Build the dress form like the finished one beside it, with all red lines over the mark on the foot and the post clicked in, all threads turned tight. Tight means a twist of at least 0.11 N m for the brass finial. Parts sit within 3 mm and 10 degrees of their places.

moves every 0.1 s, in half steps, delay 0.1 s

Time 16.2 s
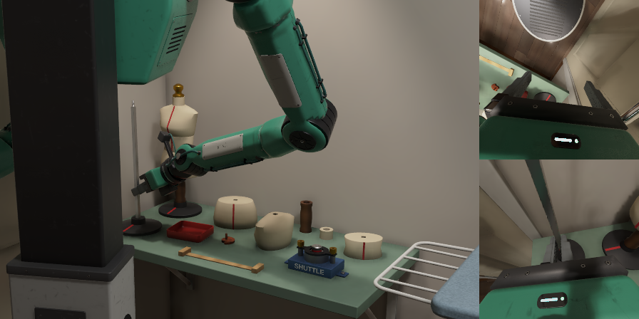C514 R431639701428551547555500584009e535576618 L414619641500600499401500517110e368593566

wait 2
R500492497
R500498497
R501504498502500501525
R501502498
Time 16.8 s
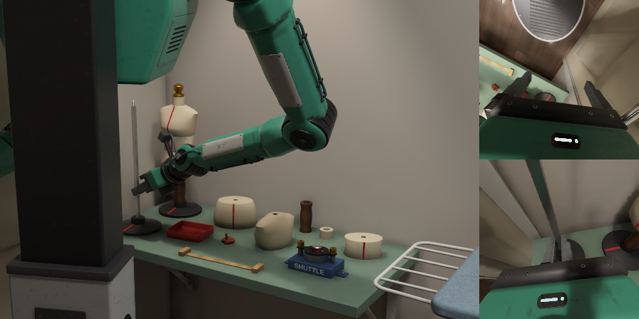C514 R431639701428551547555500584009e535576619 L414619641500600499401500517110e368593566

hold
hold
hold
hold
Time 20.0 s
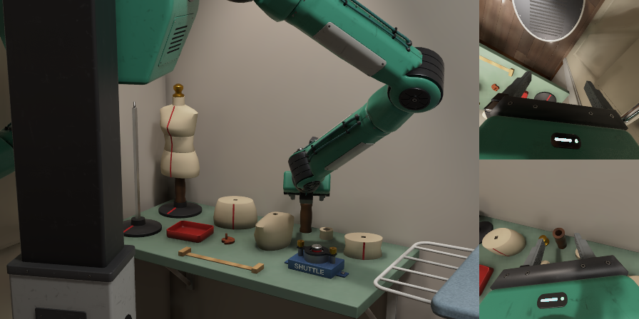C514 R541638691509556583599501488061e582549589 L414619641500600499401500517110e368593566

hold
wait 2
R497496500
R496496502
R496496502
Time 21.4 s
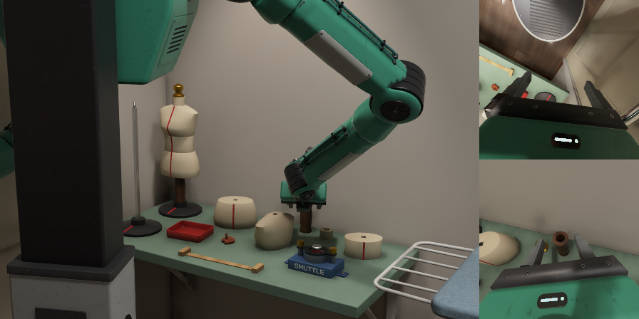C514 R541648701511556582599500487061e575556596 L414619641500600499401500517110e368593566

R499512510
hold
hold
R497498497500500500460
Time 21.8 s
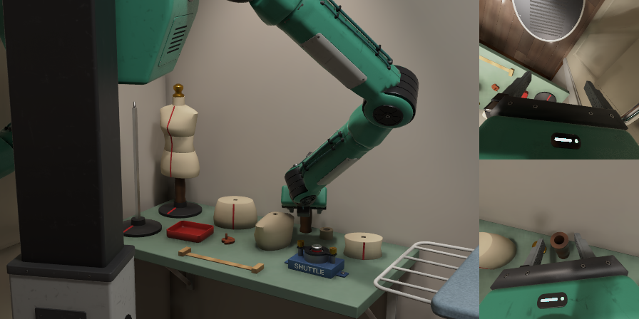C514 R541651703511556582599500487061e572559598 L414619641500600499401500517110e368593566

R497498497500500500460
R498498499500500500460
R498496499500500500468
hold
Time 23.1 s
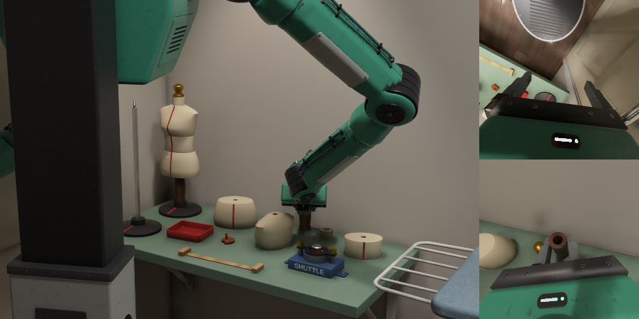C514 R541648703511556582599500487031e573558597 L414619641500600499401500517110e368593566

R470446495
R449438496501494498500
R432432497500490500500
R419430496500488500500
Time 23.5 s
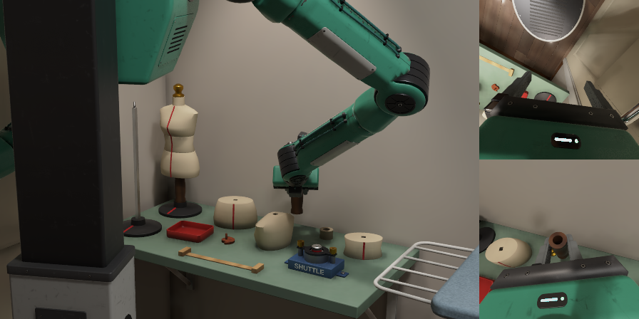C514 R534636702508556583599500490031e577552597 L414619641500600499401500517110e368593566

R416432497500488500500e505480525
R413432497500488500500
R415432498500486500500
R413434497500486500500
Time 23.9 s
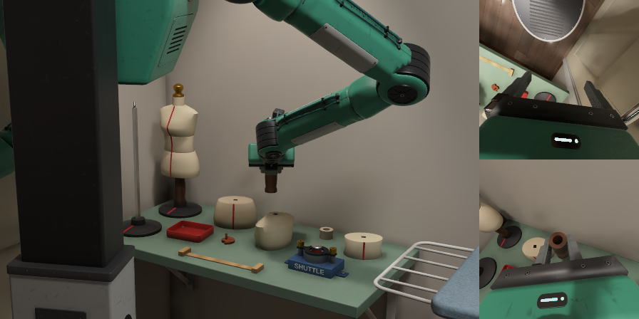C514 R516621701501556583600500498031e578548602 L414619641499600499401500517110e368593566

R412434498500488500500
R412434498500488500500
R412434498500488500500
R412436498500488500500
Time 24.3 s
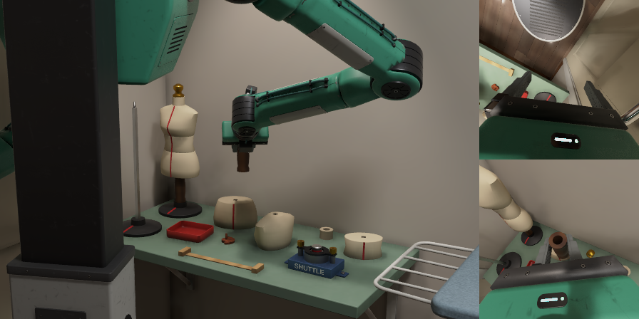C514 R498607701494556583600500508031e576547608 L414619641500600499401500517110e368593566

R412436498500486500500
R412434496500486500500
R412434496500488500500
R410436494502488501500
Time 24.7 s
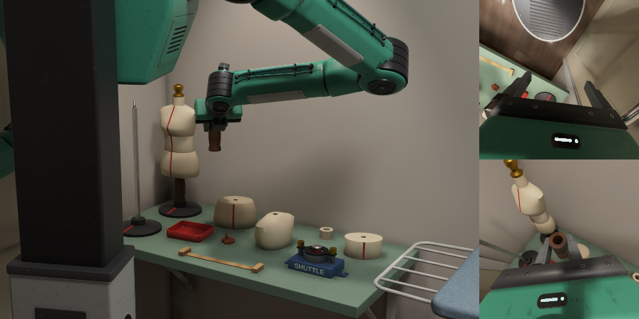C514 R479594700486556581598500517031e571546618 L414619641500600499401500517110e368593566

R412438496502488501500e460490556
R411436493500488500500
R411436490500486500500
R411438490500486500500
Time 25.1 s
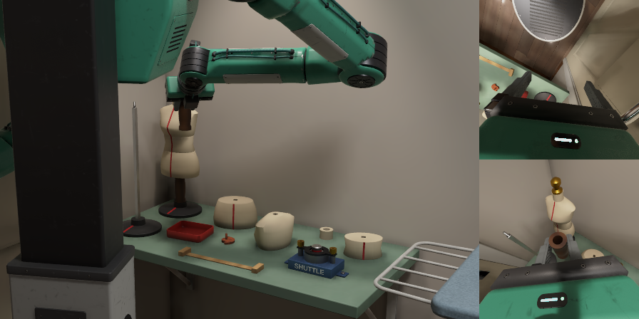C514 R460580699478556580597500526031e563544630 L414619641500600499401500517110e368592566

R413438488500488500500
R415440488500488500500
R420444489500488500500
R433452493500490500500
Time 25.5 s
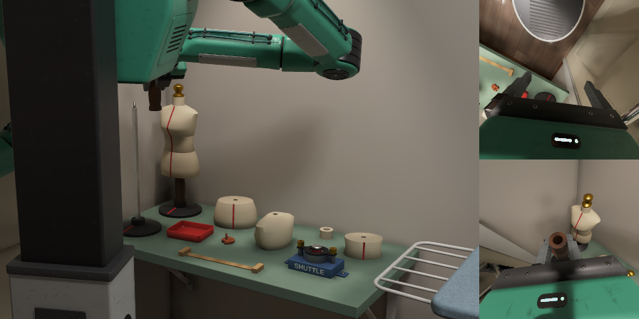C514 R442568697471556577594500535031e551542641 L414619641500600499401500517110e367592566

R449462496
R471478497
hold
R500498497502498501500
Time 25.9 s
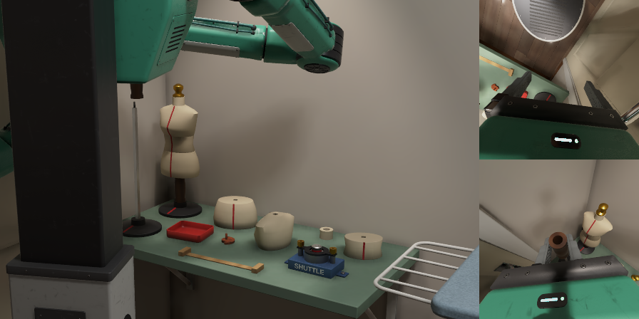C514 R433561697469556576592500538031e542540649 L413619641500600499401500517110e367592566

hold
hold
hold
hold
hold
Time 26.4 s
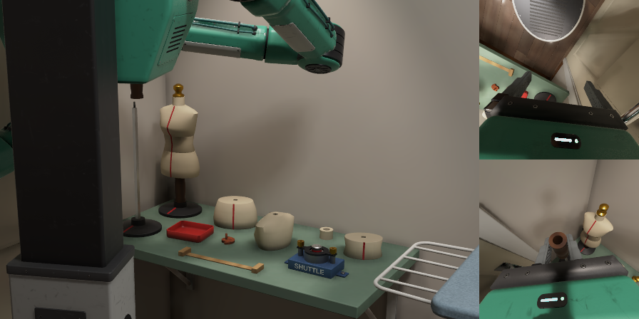C514 R433561697468556576592500539031e542540648 L414619641500600499401500517110e367592566

R503500497
hold
hold
hold
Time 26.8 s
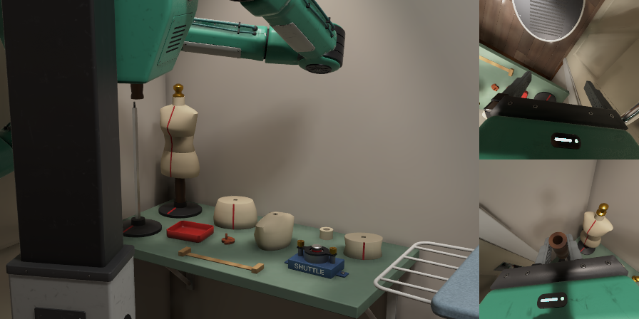C514 R433562697468556576592500539031e543540648 L414619641500600499401500517110e367592566

R491500516
R484502531
R485502530
R490504518
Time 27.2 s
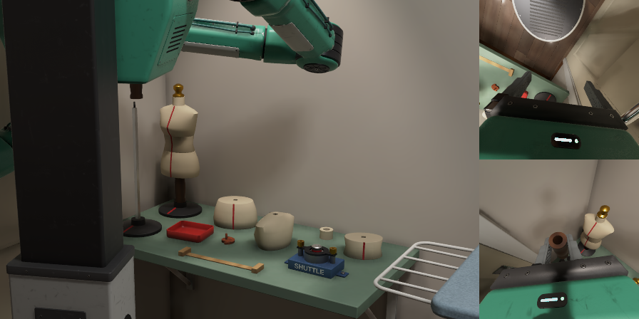C514 R432562700468556576592500539031e541539649 L414619641500600499401500517110e367592566

R495508509
R499512502
R500514497
R500516497
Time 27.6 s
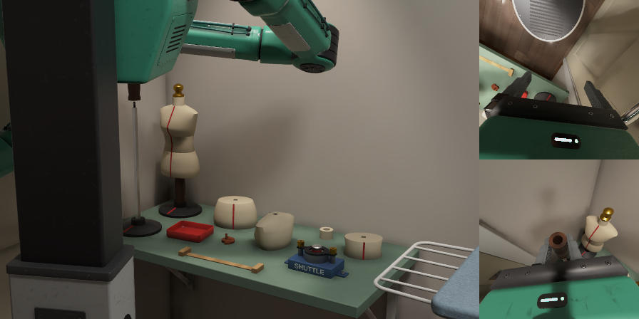C514 R430564703468556576592500539031e540540650 L414619641500600499401500517110e367592566

R500522497
R500530497
R500538497
R500546497
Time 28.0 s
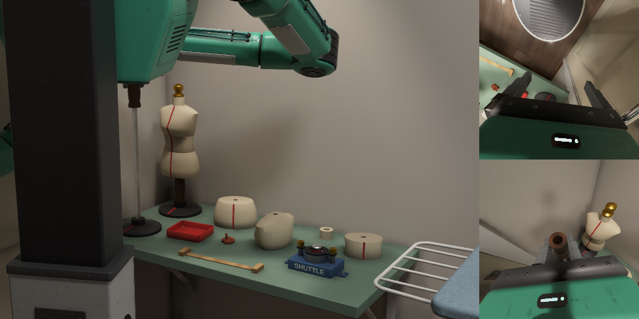C514 R430569703468556576592500539031e540542648 L414619641500600499401500517110e367592566

R500562497
R500578497
R500586497
R501592496
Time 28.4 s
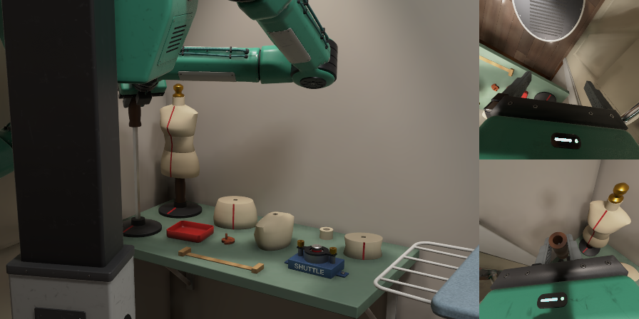C514 R430583703468556576592500539031e539549645 L414619641500600499401500517110e367592566

R501596496
R500594497
R500594497
R500594497501500498500
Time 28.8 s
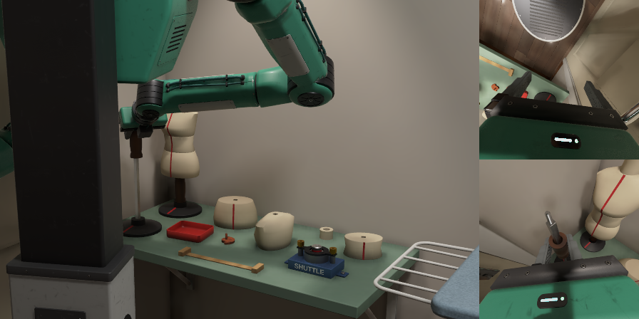C514 R430604703468556576592500539031e537558639 L414619641500600499401500517110e367592566

R501594496
R501592496
R500590497
R501584498
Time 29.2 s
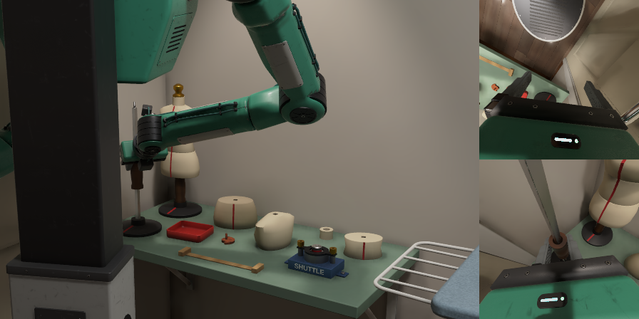C514 R430624703468556577592500539031e532566633 L414619641500600499401500517110e367592566

R501568496
R501552496
R501534498
R501520498
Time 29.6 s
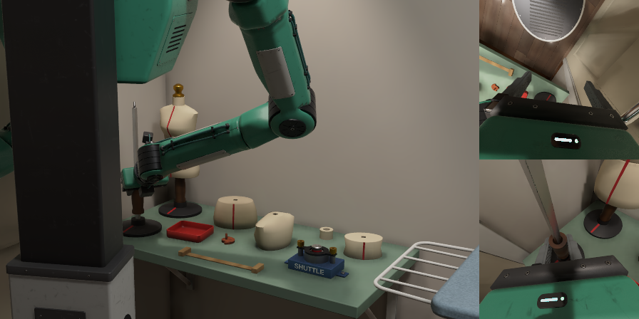C514 R430640703468556577592500539031e526572629 L414619641500600499401500517110e367592566

R500508497
hold
hold
R501500498500500500518
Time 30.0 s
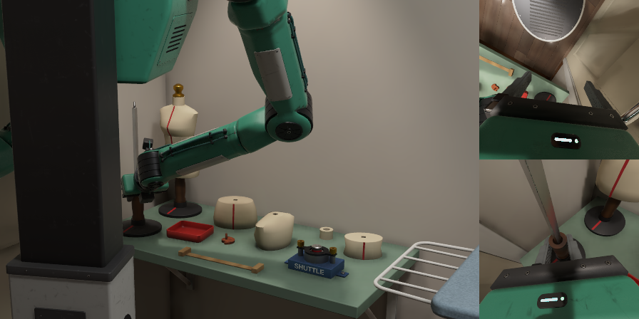C514 R430643703468556577592500539031e525573628 L414619641500600499401500517110e368592566

hold
R501498498
hold
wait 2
R508482478
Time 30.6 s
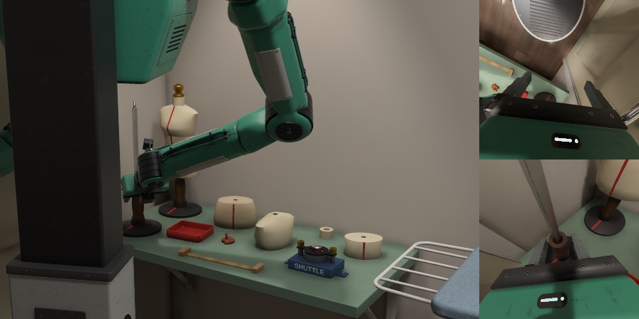C514 R430643703468556576592500539049e525573628 L414619641500600499401500517110e368592566

R518468457
R529466451
R540470456500496500500
R562484480498486496500
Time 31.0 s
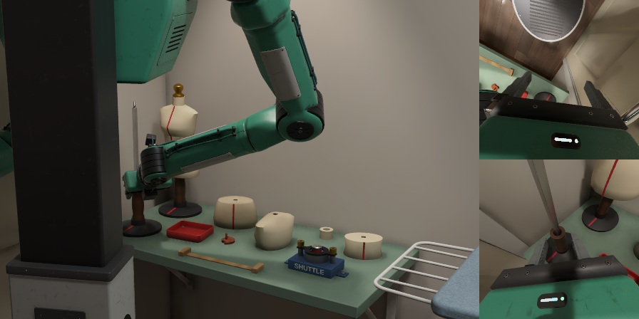C514 R434638697468556576592500539049e532572625 L414619641500600499401500517110e367592566

R584500506495474493540
R594506525494470492540
R596502532494472492540
R595500534495474493540
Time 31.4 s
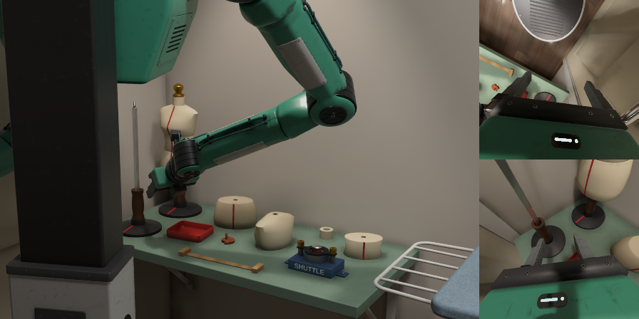C514 R450637696459559569585497553070e548562626 L414619641500600499401500517110e368592566

R595498534495474496500
R595498531497476497500
R594498528497476497500
R595502524497476497500
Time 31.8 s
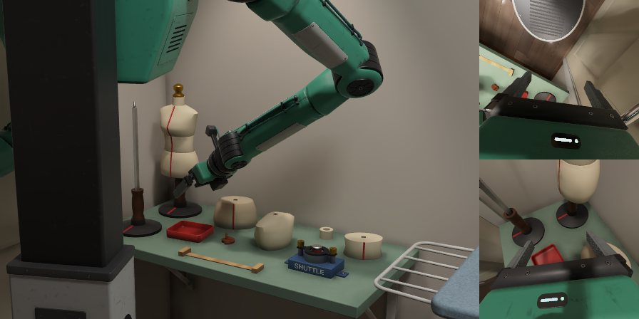C514 R471637703449563559573496568110e561548629 L414619641500600499401500517110e367592566

R595502521496478499500
R595508512496478502500
R587512506496480502500
R567518499497482503500
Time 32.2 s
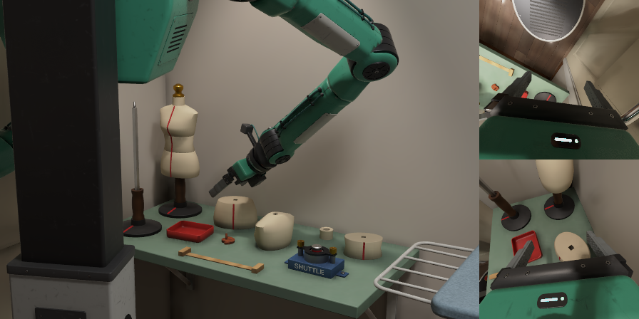C514 R492638708440565548561498580110e567540628 L414619641500600499401500517110e367592566

R542518497497484503500
R521514494499490502500
hold
hold
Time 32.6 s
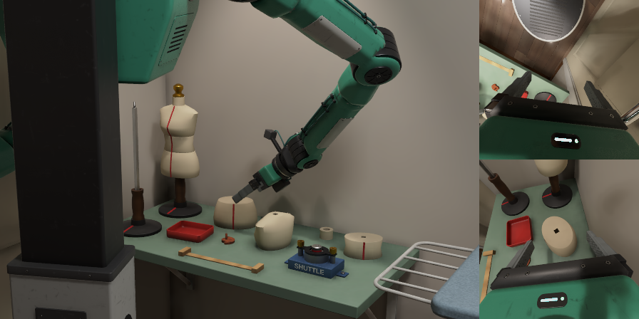C514 R503642708434564539551500586110e568542626 L414619641499600499401500517110e367592566

hold
hold
hold
R497498500
hold
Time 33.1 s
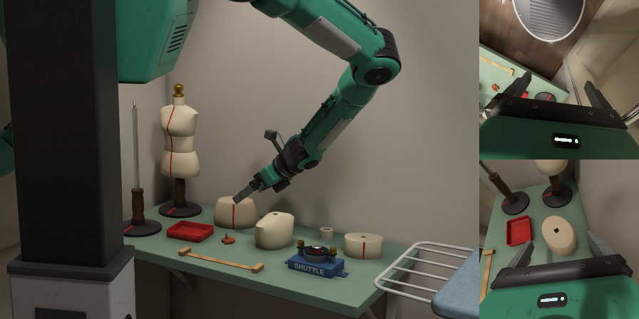C514 R503642708434564539551500586110e568542626 L414619641500600499401500517110e367592566

hold
hold
R486514504
R474532509500502500500
R467546511
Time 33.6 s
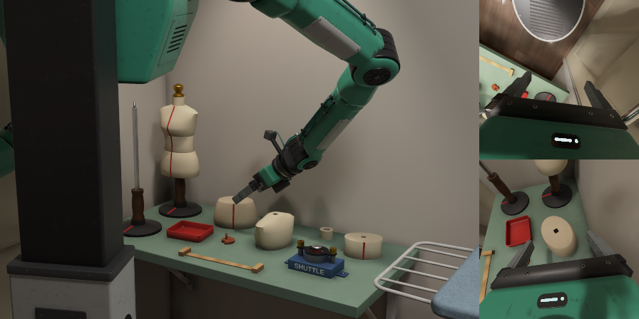C514 R502644709434564539551500586110e566544626 L414619641500600499401500517110e367592566

R470550514
R475546510
R479538509
R484532507
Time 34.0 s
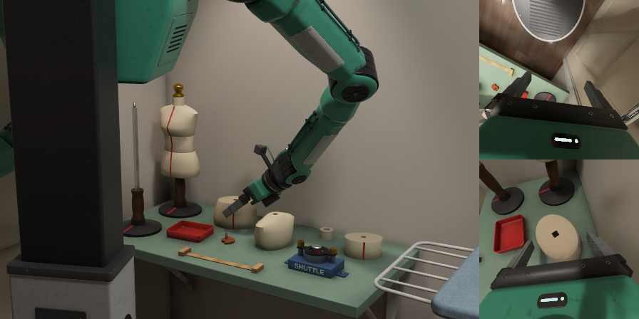C514 R496654711434564540552500586110e556553628 L414619641500600499401500517110e368592566

R486526507
R493514502
R497502500
hold
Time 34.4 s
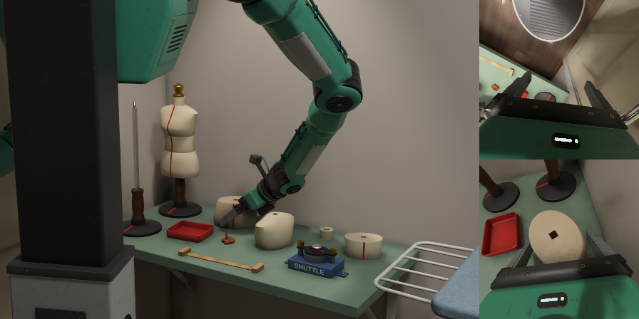C514 R493660713434564540552500585110e550558629 L414619641500600499401500517110e367592566

R500498497501500498460
R498498499501500498460
R498498499500500500460
R498498499500500500490
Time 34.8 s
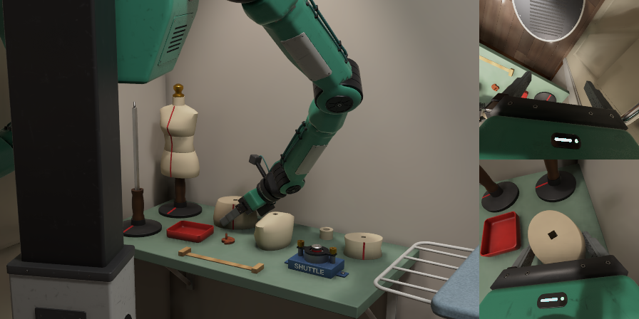C514 R493660713435564540552500585094e550558629 L414619641500600499401500517110e367592566

R498498499500500500490
R498498499500500500490e498496509
hold
hold
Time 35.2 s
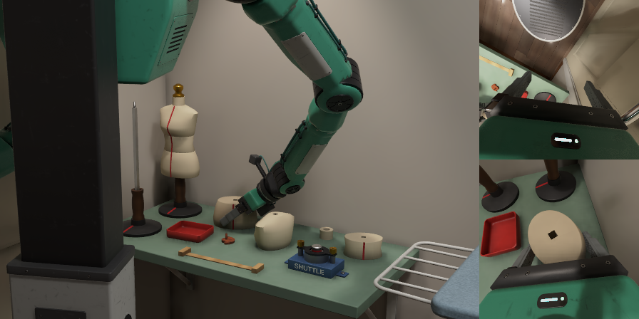C514 R493660713435564540552500585094e550558630 L414619641500600499401500517110e367592566

hold
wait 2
R498476499
R497456497
R488442490500504500500
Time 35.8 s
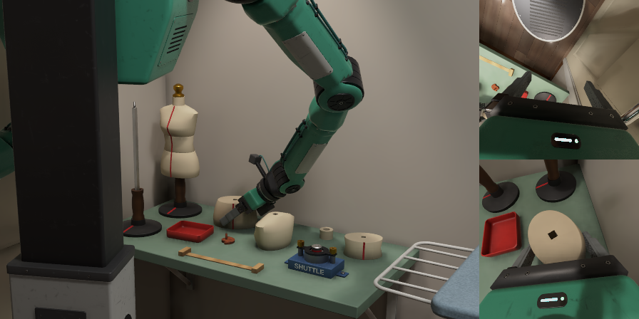C514 R493659713435564540552500585094e551556630 L414619641500600499401500517110e368593566

R477436475500506500500
R463426463500508500500
R454418455500508500500
R448414453500508500500
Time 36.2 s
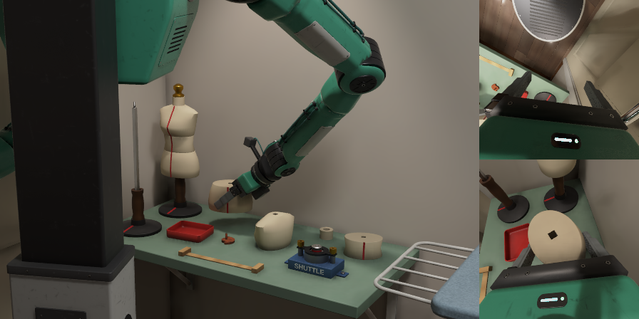C514 R489645709437565543556500583094e562546630 L414619641500600499401500517110e368593566

R447412455500508500500
R447412455499508502500
R447412457499508502500
R446410459500508500500e508446518
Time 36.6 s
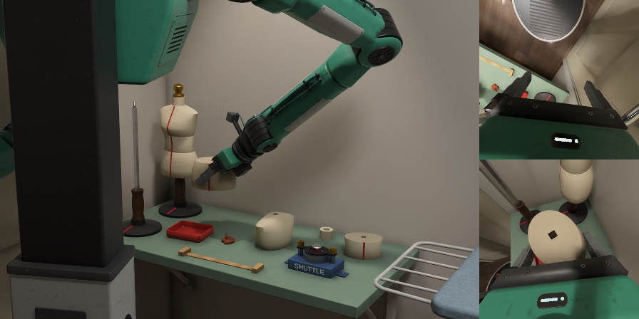C514 R478627699440565547561500579094e569531632 L414619641500600499401500517110e368593566

R447408460500508500500e504450517
R447408463500510500500e497450521
R446406467502510501500e489450528
R445408472500510500500e484452531
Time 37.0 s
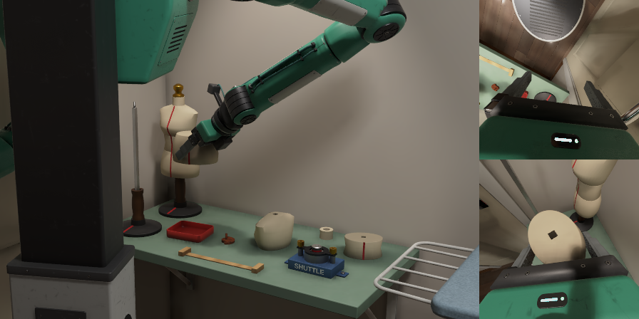C514 R467607690443565551567500574094e570519636 L414619641500600499401500517110e368592566

R444404476500510500500e480452533
R443404483500512500500e469450539
R440406491500512500500e461454543
R435408502500514500500e448456548
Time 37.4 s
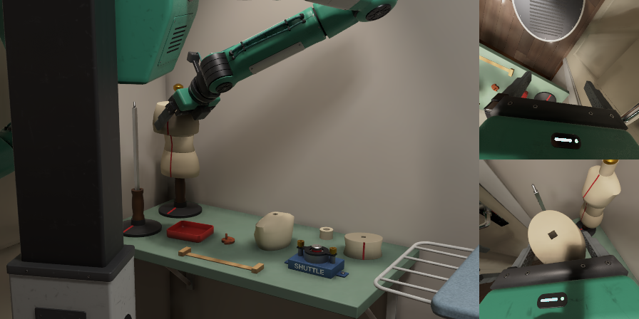C514 R456588685448565556573500568094e565509643 L414619641500600499401500517110e368592566

R432418518502518501500e435464552
R429440540503518500500
R432464555501518498500
R445488555500514500500
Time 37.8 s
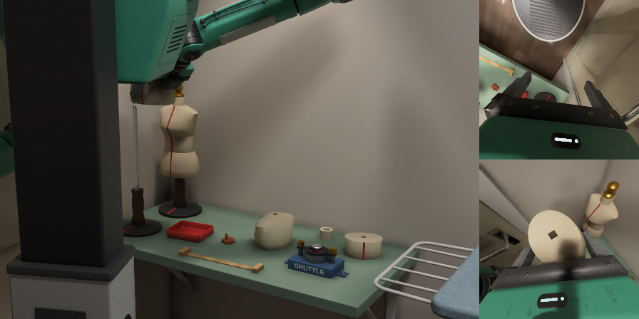C514 R442571690455564562581500559094e552501655 L414619641500600499401500517110e368592566

R460504547502508501500
R481506526
R496500505
R501496496500500500500
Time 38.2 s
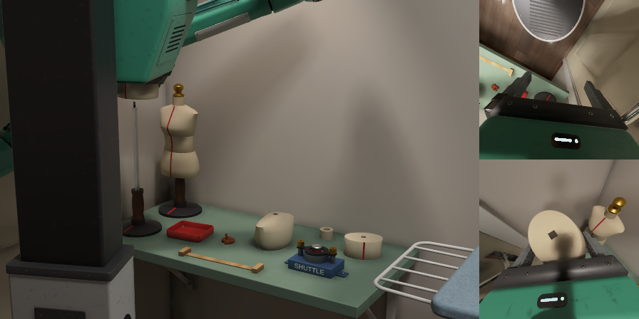C514 R432571700459564565585500553094e541502660 L413619641500600499401500517110e367592566

hold
hold
hold
hold
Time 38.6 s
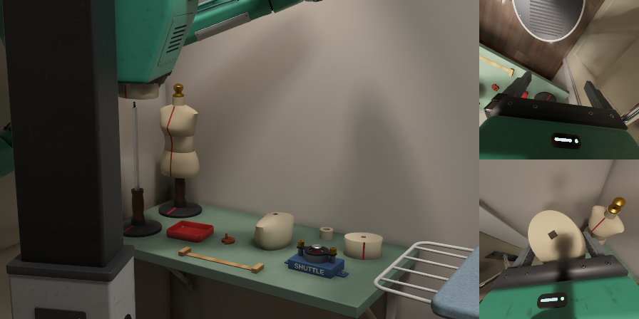C514 R433571700459565565585500553094e541501660 L414619641500600499401500517110e367592566

R503498497
hold
hold
hold
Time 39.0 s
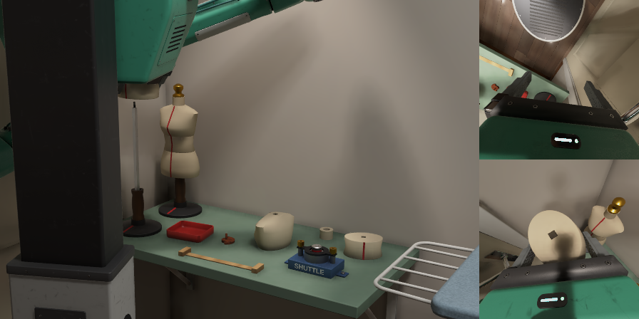C514 R433571700459565565585500553094e541501660 L414619641500600499401500517110e367592566

R493504505502500501500
R487508512500500503500
R485510514
R491508511
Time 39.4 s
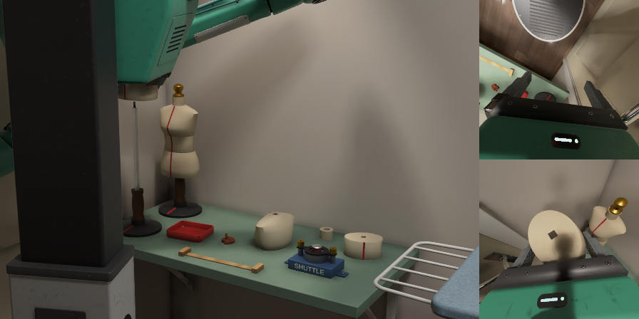C514 R432572701459564565585500553094e540503661 L414619641500600499401500517110e367592566

R496510502
R498512499
R500516497
R500520497
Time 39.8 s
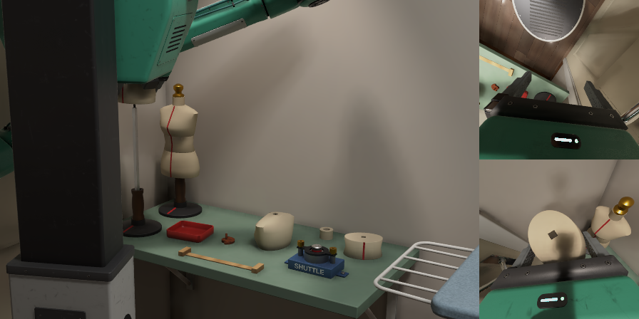C514 R430575703459564565585501553094e539505661 L414619641500600499401500517110e367592566

R500526497
R500530497
R500540497
R500552497
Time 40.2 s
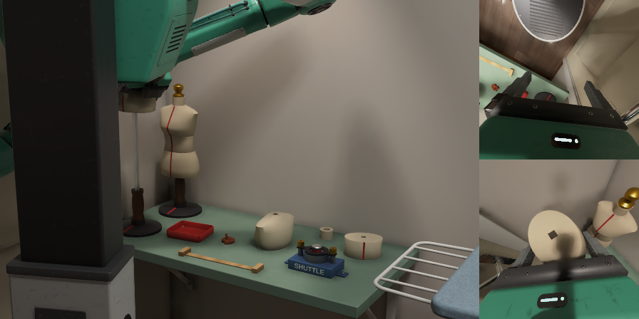C514 R430581703459564565585501553094e538509661 L414619641500600499401500517110e367592566

R500570497
R500582497
R500590497
R500590497
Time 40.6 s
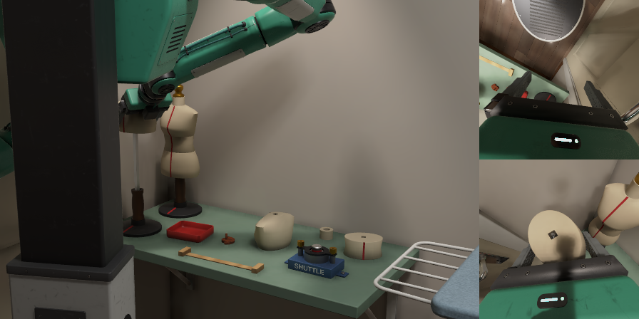C514 R430595703459564565585501553094e536520659 L414619641500600499401500517110e367592566

R501590496
R501590496
R500588497
R500580497
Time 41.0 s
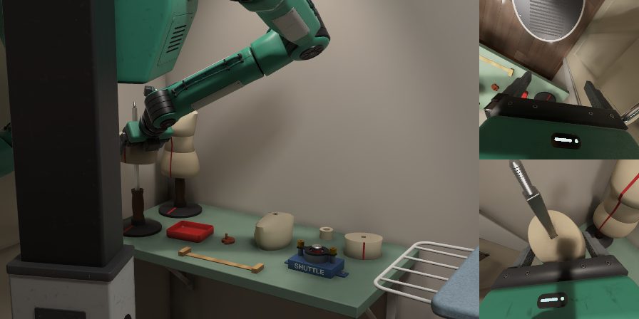C514 R430615703459564565585501553094e533535655 L414619641500600499401500517110e367592566

R501562496
R501546496
R500532497
R500520497
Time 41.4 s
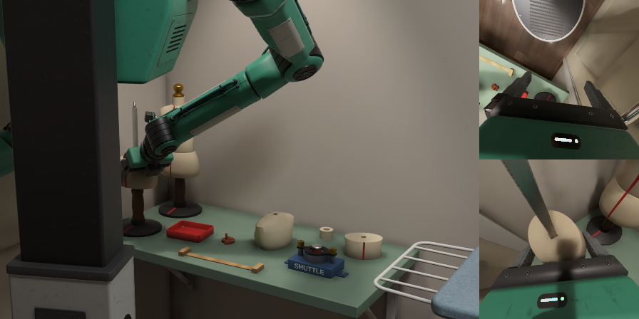C514 R430630703459564565585501553094e529545651 L414619641500600499401500517110e367592566

R500508497
hold
hold
R500502497500500500516
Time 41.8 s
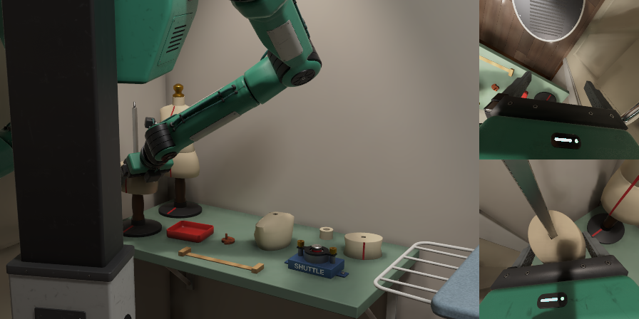C514 R430633703459564565585501553094e529547650 L414619641500600499401500517110e367592566

hold
hold
hold
hold
